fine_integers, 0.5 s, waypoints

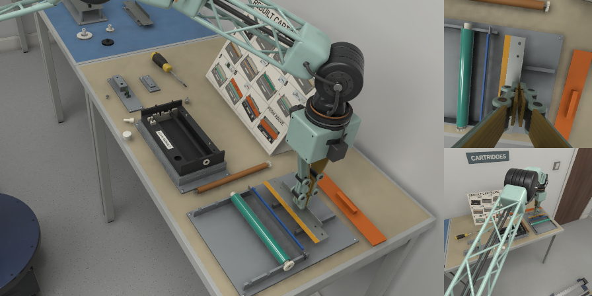R 767 -742 60, 0 0 -100, 100 0 0, 0. Base. Camera 197 -1220 818, 43 62 -66, 86 -50 8
76701,-74204,6039,22161,22221,3,30,0,0,0

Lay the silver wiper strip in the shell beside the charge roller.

74577,-65583,11291,22178,22238,-4,22,-2,12,1
